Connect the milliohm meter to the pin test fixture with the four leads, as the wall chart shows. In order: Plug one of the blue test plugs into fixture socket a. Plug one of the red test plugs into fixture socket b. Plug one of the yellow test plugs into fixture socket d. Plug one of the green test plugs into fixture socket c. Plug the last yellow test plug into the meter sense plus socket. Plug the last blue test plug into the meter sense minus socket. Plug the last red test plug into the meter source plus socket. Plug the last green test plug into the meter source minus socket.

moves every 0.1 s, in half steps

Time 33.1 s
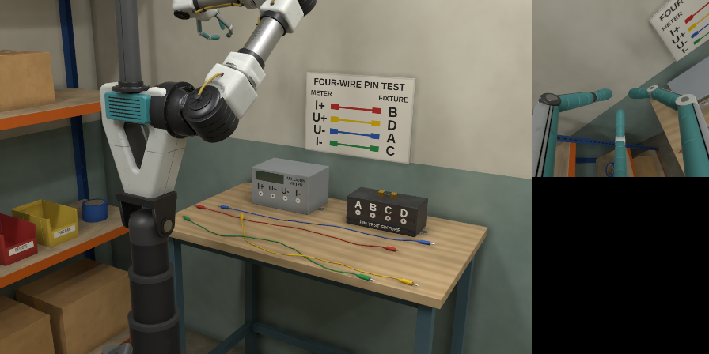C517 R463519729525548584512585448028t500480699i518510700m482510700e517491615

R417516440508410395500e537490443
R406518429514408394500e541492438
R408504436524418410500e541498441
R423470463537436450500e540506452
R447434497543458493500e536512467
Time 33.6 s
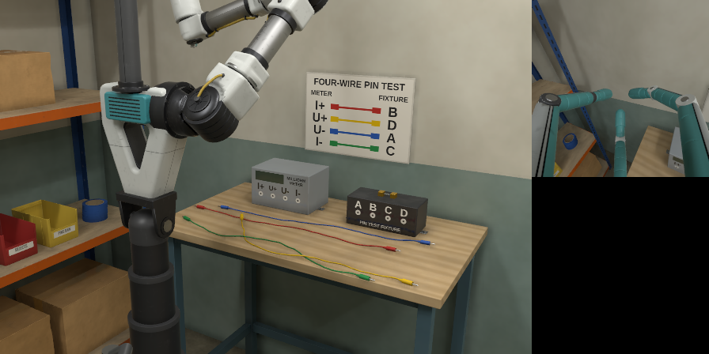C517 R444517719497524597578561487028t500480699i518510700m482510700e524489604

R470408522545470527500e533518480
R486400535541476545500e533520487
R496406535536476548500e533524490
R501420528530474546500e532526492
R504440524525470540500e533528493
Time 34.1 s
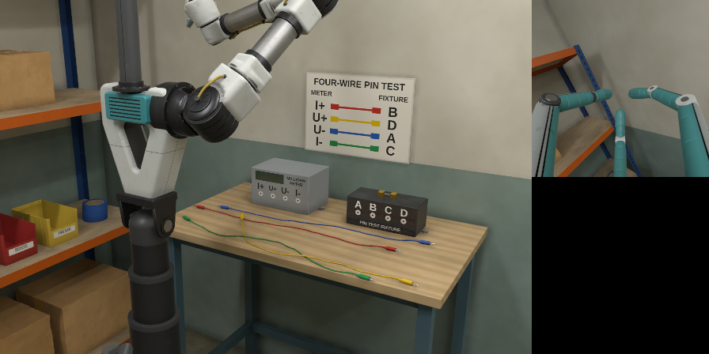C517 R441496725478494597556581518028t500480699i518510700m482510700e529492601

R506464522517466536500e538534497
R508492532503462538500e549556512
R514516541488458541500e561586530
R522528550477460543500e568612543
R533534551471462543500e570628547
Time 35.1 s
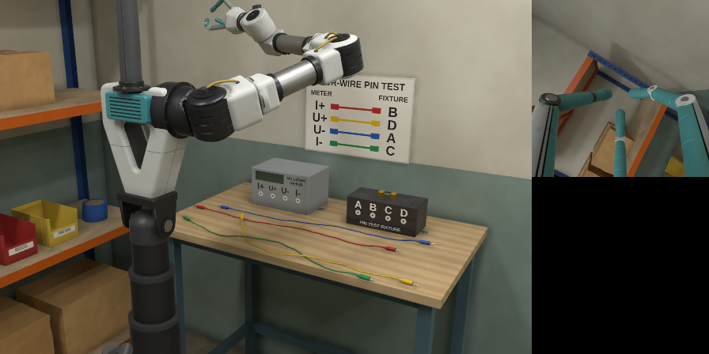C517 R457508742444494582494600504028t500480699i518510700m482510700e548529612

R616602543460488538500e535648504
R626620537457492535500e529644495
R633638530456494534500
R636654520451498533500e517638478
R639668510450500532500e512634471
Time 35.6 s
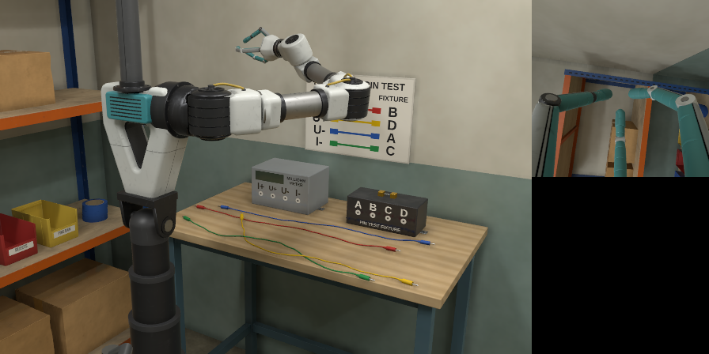C517 R484535749440504580470591473028t500480699i518510700m482510700e554557610

R639682497447502532500e506632469
R639694484447502532500e504622460
R636704469444504533500e500614454
R630710454443504531500e495608451
R622714438441506530500e492602448
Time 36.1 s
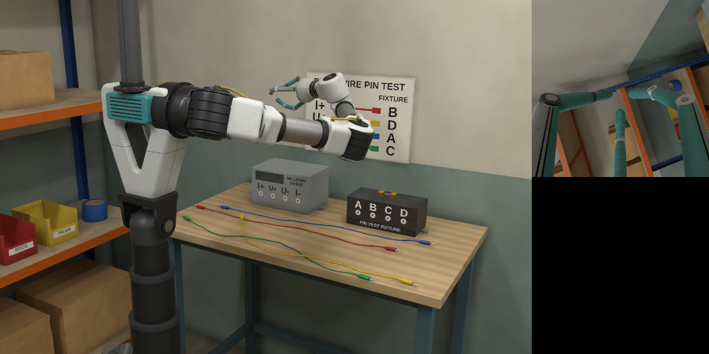C517 R513577744439520577450565443028t500480699i518510700m482510700e555582602

R613716423441506530500e489594446
R605718407439508529500e487588442
R604724389436510526500e487578439
R619736370433510514500e487564442
R636726370436510491500e494536459
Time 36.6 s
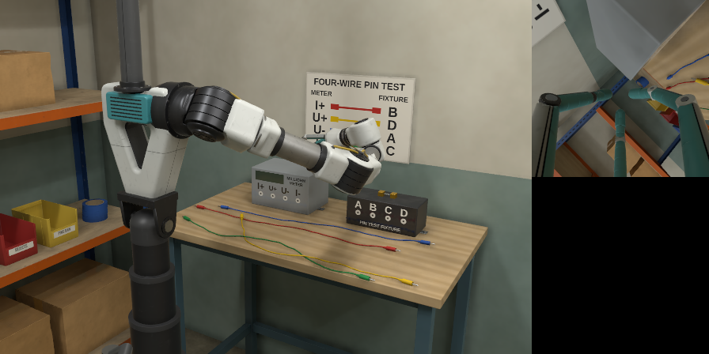C517 R537625722438541567437526427028t500480699i518510700m482510700e553600590

R651688387445504467500e501502488
R656638411455500450500e510472510
R656594426461496442500e514454524
R654566430464494442500e515448529
R652546426466492443500e515446527
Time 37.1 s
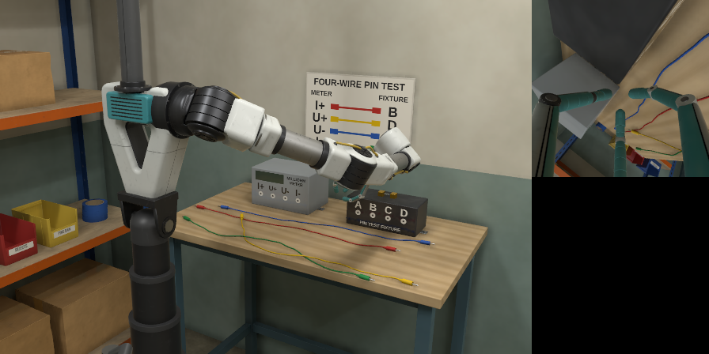C517 R570654703458576550445523419028t500480699i518510700m482510700e554596589

R645532418465492450500e512448524
R640528411464494455500e512450524
R635532405462498460500e508458522
R629534400461498465500e505462519
R618534397461500469500t500504501e505466519
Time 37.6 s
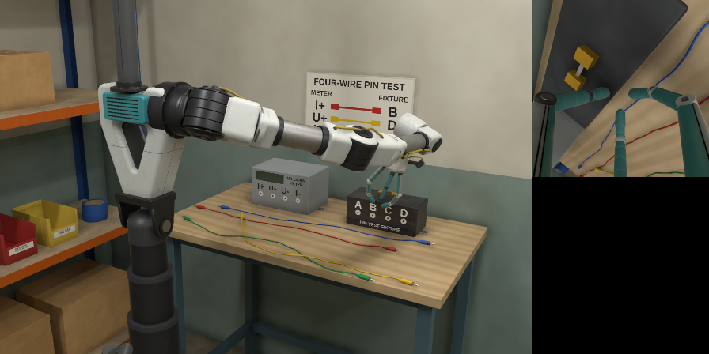C517 R598654686482593532456521413031t500475699i518510700m482510700e557586592

R608534397461502475500t500506501e502468520
R597532398462502480500t500507501e500470523
R585530404464504485500t500509501e498476522
R573528410467504487500t500509500
R559520424472504491500t500504500
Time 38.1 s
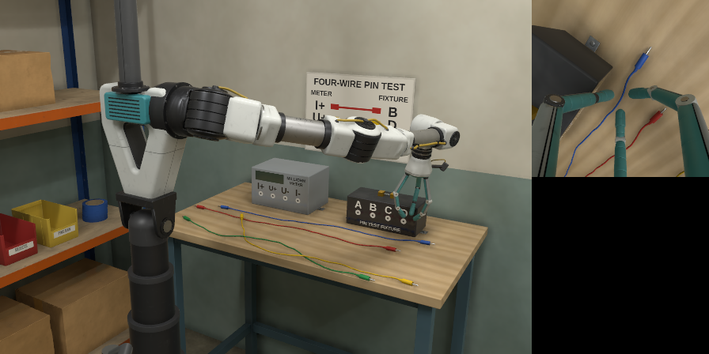C517 R618659666495599511457508410025t500483700i518510700m482510700e558580593

R540484445479502491500t500498500
R525478451483500492500t500496500
R518480461488500493500
R512486471489500494500
R506490482
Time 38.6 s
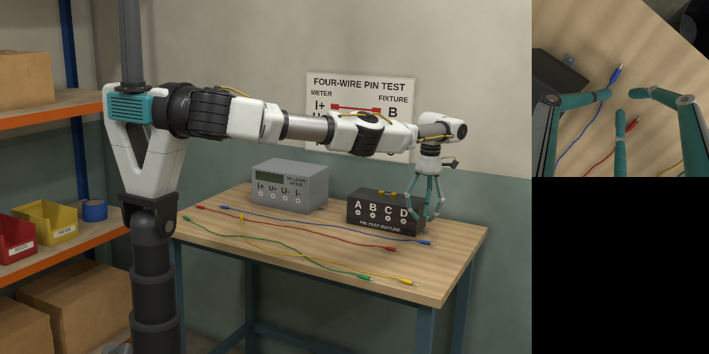C517 R625656657499600501457500410028t500480700i518510700m482510700e559576594

R500494490
hold
hold
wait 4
R494494495
hold
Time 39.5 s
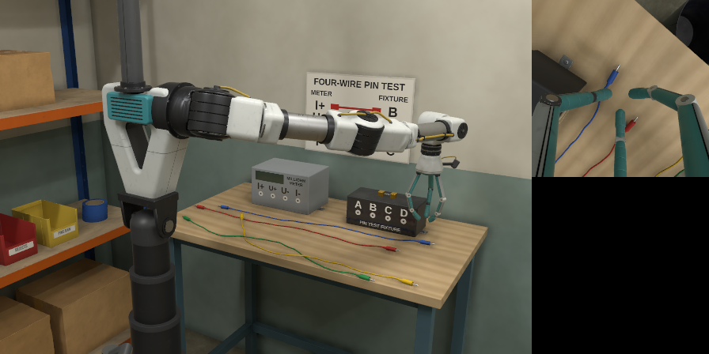C517 R625656656500600500457500410028t500480700i518510700m482510700e559575595

hold
hold
hold
R492508501503502492500
R489524504506502482500
R487548507511504470500
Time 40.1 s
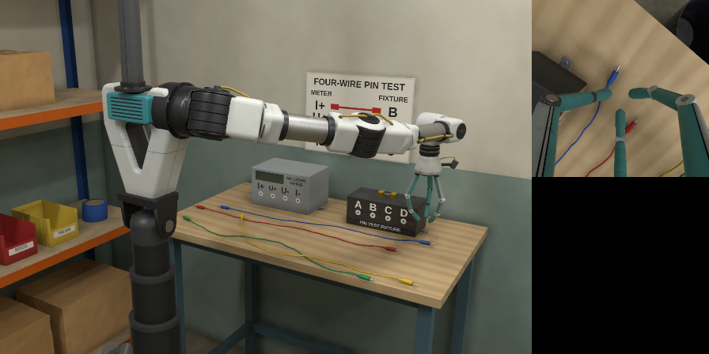C517 R625658656503600501456502410028t500480700i518510700m482510700e560577590

R484564511512504461500e504554414
R481564511514504463500
R483550512512504469500
R487526507510502480500
R492510504
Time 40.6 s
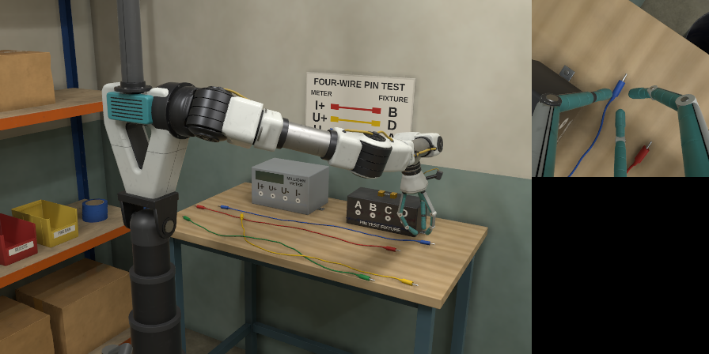C517 R624669659526596508456519412028t500480700i518510700m482510700e561585576

R494502501502500497500
hold
hold
hold
R503510500t500503499i497498499m503498499
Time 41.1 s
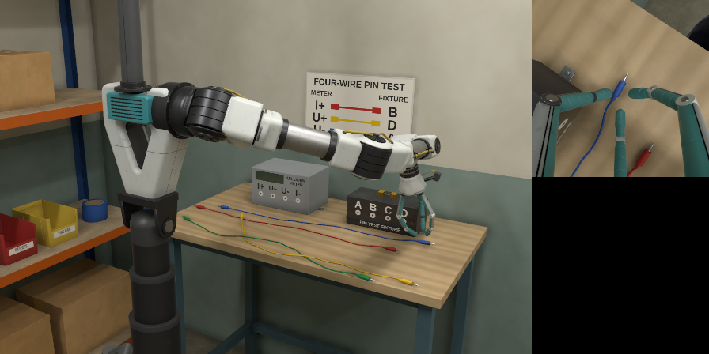C517 R624670659528596509456521413028t500480700i518510699m482510699e561586575

R507524501t500508497i491495497m509495497
R509536502t500503499i497499499m503499499
R508536503t500506499i493496498m507496498
R506530502t500496502i504502502m496502502
R504522501t500498502i502501502m498501502
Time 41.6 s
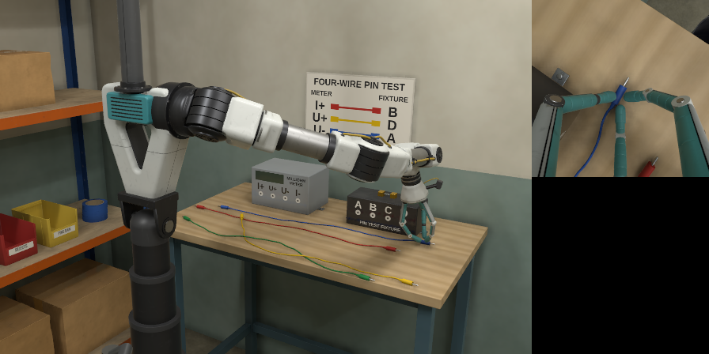C517 R627677659527596509456521412017t500484699i512507698m488507698e560588578

R502516501t500502501i499500502m500500502
R500510500
Rt500506500i496497500m504497500
R500504497t500499500i496497500m499500500
Rt500502499i499499499m501499499
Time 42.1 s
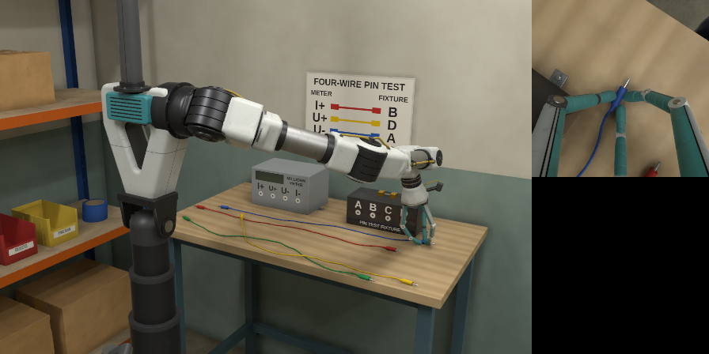C517 R627678660528596509456521413013t500485700i509506700m489507699e559589579

Rt500509497i492495497m508495497
Rt500516494i486491493m516491494
Rt500517494i483488492m517489493
Rt500517494i488487493m511489495
Rt500515495i488486493m509488495
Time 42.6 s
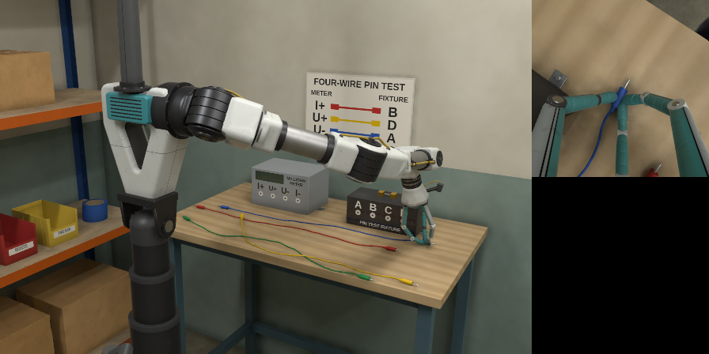C517 R627679660528596509456521413006t500488699i505506698m495506697e559589580

Rt500516494i487485492m510487494
Rt500517494i488484492
hold
Ri488483493m510486495
hold
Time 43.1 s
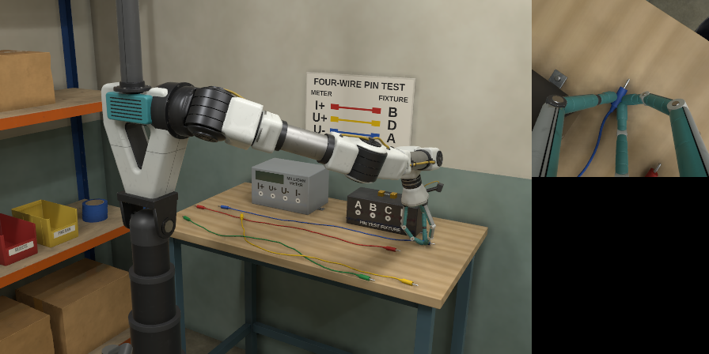C517 R627679660528596509456521413005t500488699i505506698m495506697e559589580

R498500493
R498500486i489483492m509486494
R497500472
R497498455i490483493m508487495
R495498451
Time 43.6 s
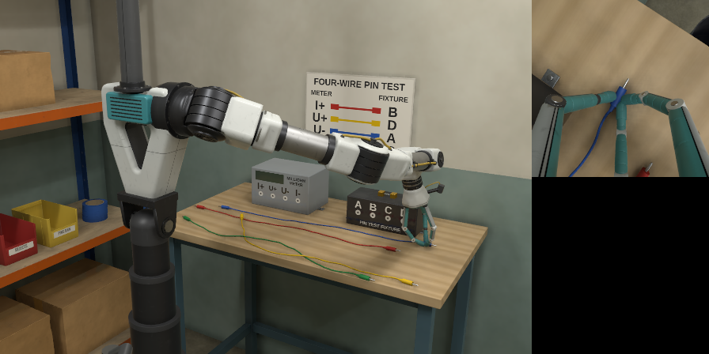C517 R627679656528596509456521412005t500487699i504505698m495505698e559589576

R496498456i491483493m507487495
R497498472
hold
Ri492482493m506487496
hold
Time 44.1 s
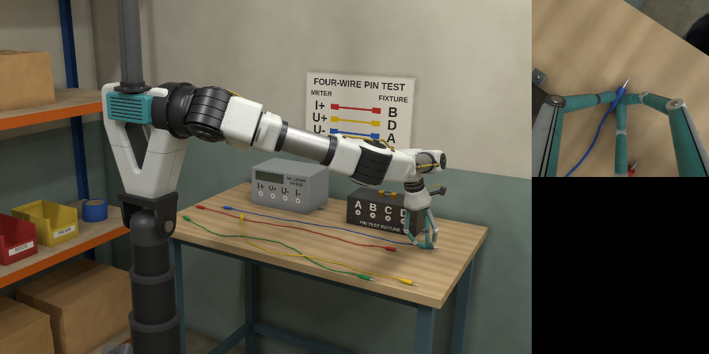C517 R627679651528596509456521413005t500486699i505505698m495504698e560588570

hold
R497496498t500513496i493490495m504492497
Rt500504499i498496499m501497499
Rt500499500i501500500m499500500
Rt500499500i501501500m499501500
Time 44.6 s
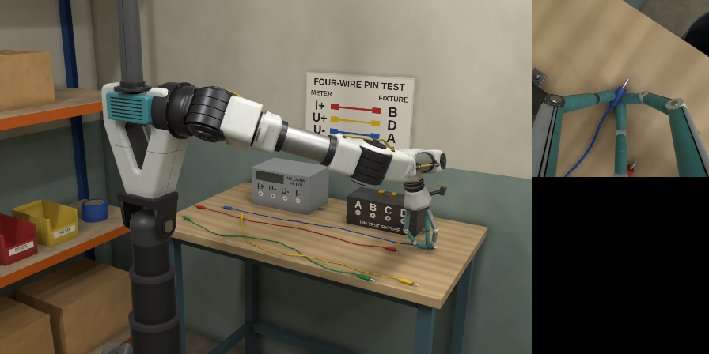C517 R627678651528596509456521412008t500484699i505505699m494505698e560588570

Rt500499500i502501500m498501500
Rt500498500i502502500m498501500
Rt500494499i508504500m492504500
Rt500493500i510504501m491504501
Rt500497500
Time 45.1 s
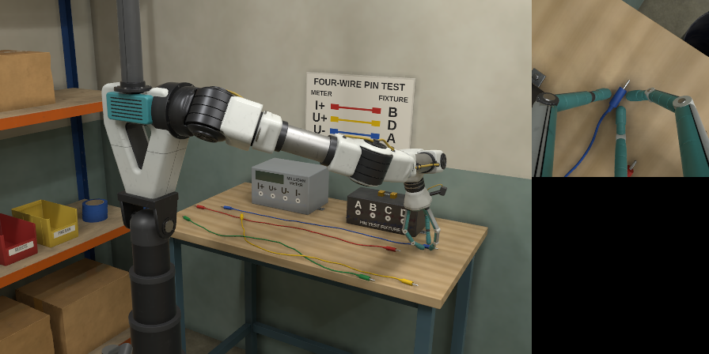C517 R627678651528596509456521412024t500477699i515509699m487508698e560588570

Rt500501501i504501501m494502502
R499496502t500503500i502501500m494503502
Rm493503502
Rm493503502
Rm493503502
Rm492503503
hold
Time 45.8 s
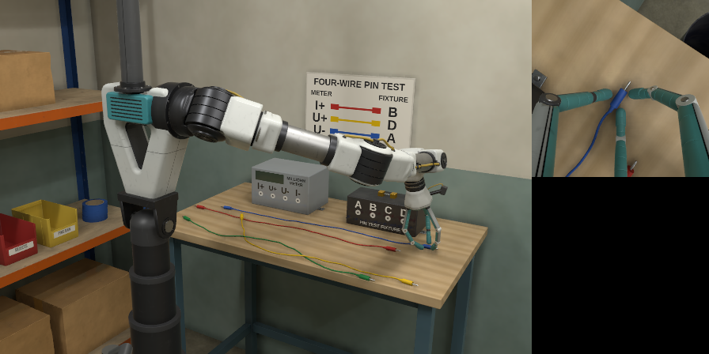C517 R627678651528596509456521413026t500480699i517510699m484510699e560588571

Rm492503503
R494494501
R494488501m491503502
R494472501m492503502
R494456501498502499500
R496448502495506496500m502499500
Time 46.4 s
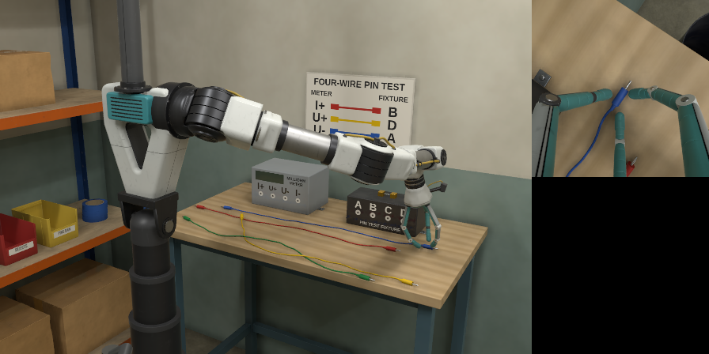C517 R627675651528596509456521413032t500480699i517510699m476513701e561587570

R492452507488514493500m505498499
R492466514483522489500m506498498
R490482520478526486500
R490492520475530483500
R488496519475530483500
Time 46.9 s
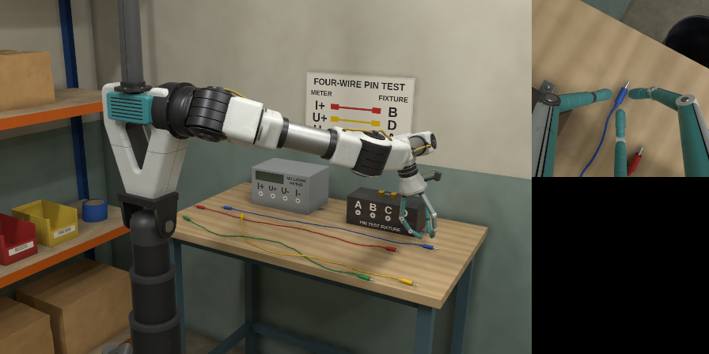C517 R627669653535594494445515417028t500480699i517510699m482511699e560584579

R489496517477528484500
R492496514481524485500
R494496508486516489500
hold
hold
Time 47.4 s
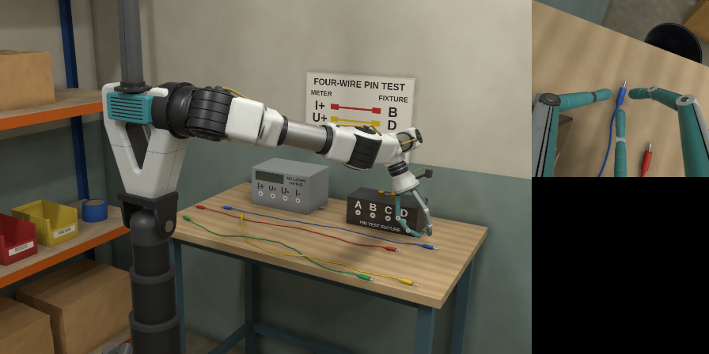C517 R626669654540588476434510425028t500480699i517510699m482511699e558584592

hold
hold
R495512496
R494528495
R492542491
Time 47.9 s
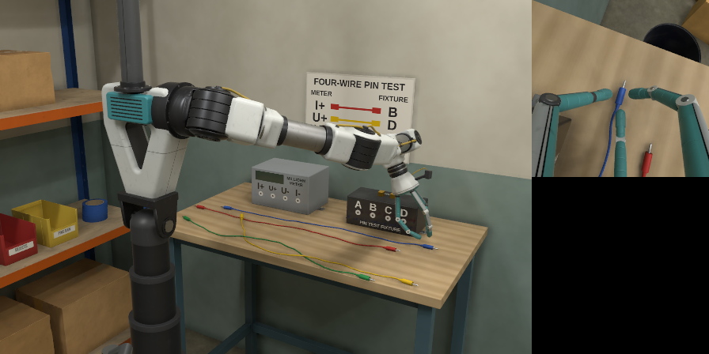C517 R626671654540588476434510425028t500480699i517510699m482511699e557585593

R493544489
R495540491
R496534495t500502500i498499500m502499500
R497524498t500504500i496497500m504498500
R496518499t500504500m501498501
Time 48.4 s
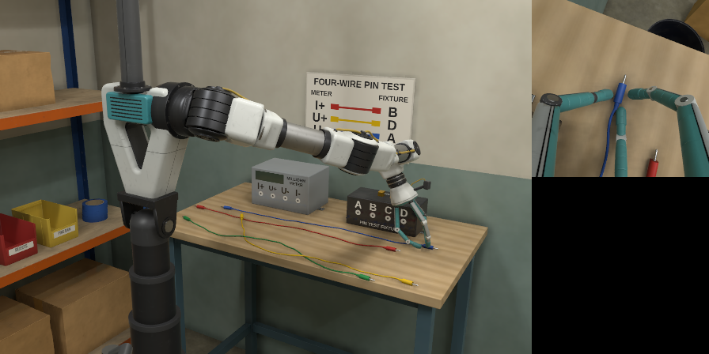C517 R625678653540588476434510425021t500482699i516509699m489508697e556588594

R498514499t500504500i496497500m499499502
R500512497t500504500i496498500m498499503
Rt500499500i496498500m497499503
Rt500499500i496498500m497499503
R499508494i496498500m497499503
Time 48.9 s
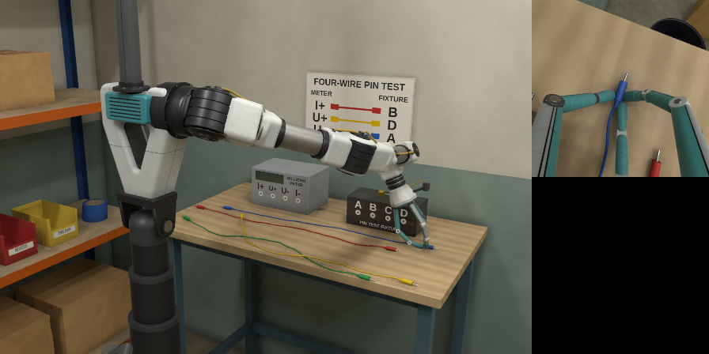C517 R625679654541588476434510425010t500484699i510506700m496505696e556589594

Ri495497500m493502503
Rt500511497i487492495m506494498
Rt500522491i474485486m519486490
Rt500532486i465479478m530480482
Rt500530487
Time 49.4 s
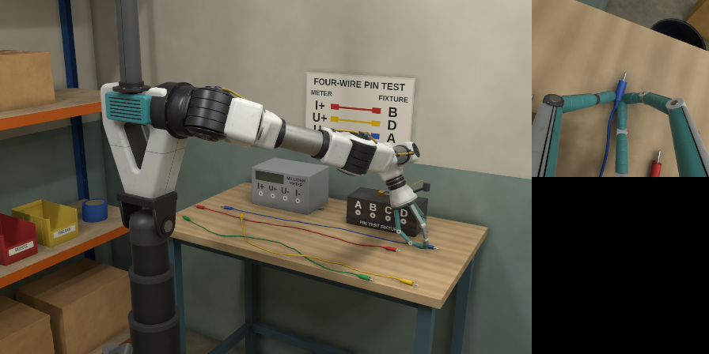C517 R625680653541588476434510425004t500486698i506505699m498504696e556589594

Ri467478479
Rt500528488m528480483
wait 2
R498498496
R497490498
R491474498500494500500
R483454502500484500500
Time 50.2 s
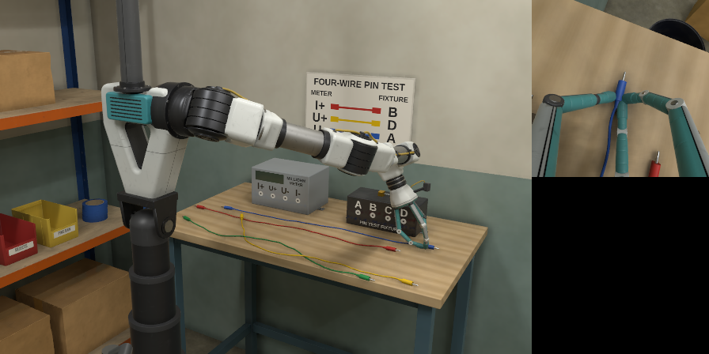C517 R625679653541588476435510425004t500486698i506505699m498504696e556589593

R468434508500472500500t500521492i476482486m520483489
R456424514500462500500t500519493i478483487m517485490
R437426522500456500500t500515495i474489487m520489491
R425432528500452500500t500518493i470487484m523487488
R416448533500450500500t500496504i497503502m496502505
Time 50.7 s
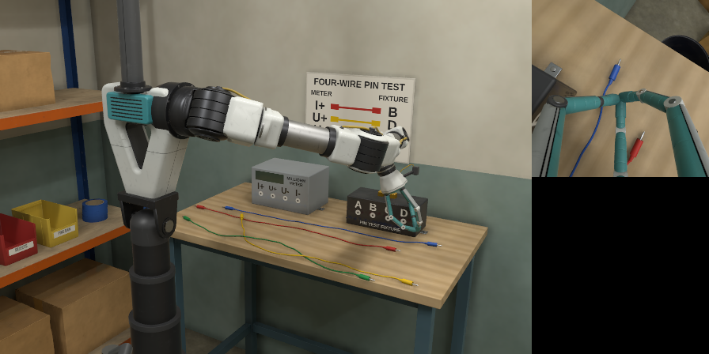C517 R617666657546588488456510411000t500494696i506499698m499501695e560583581

R413462536500452500500t500496504
R411478537500452500500t500498503i496501501m498501503
R425490531500460500500t500503500m503499500
R452496519t500505500
Rt500505500
